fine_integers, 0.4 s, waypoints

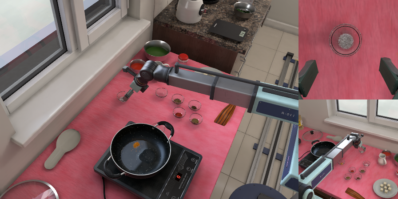R 905 36 74, 44 -2 -90, -5 -100 0, 96. Camera 415 871 1095, 28 -61 -74, -88 -47 6
90474,3585,7382,30479,-771,7031,9598

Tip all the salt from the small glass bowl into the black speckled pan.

95140,3826,2211,30459,-906,7008,9598
